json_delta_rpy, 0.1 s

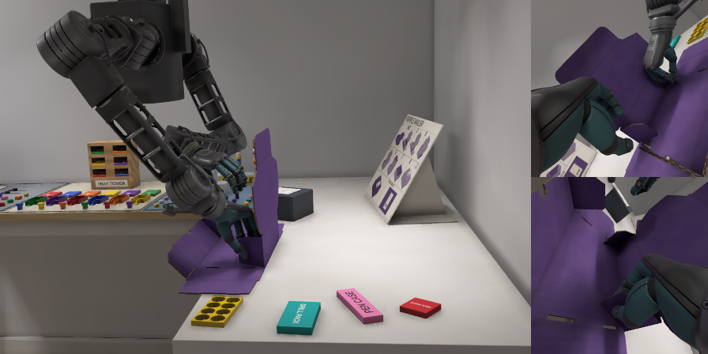R 331 -409 31, 34 4 -94, 37 92 17, 0, tips 12 34 122, 21 47 124, 5 46 123, -12 45 120. L 261 -209 126, 52 -6 -85, -66 60 -45, 43, tips 15 -18 125, 21 -76 125, 4 -76 125, -13 -77 122. Base. Camera 565 -1689 422, -14 98 -17, 99 13 -5

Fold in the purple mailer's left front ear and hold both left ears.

{"right": {"position": {"x": 0.4, "y": 0.3, "z": 1.4}}, "left": {"position": {"x": -0.7, "y": 0.6, "z": -0.8}, "rotation": {"roll": 2.9, "pitch": -1.3, "yaw": -2.4}}}
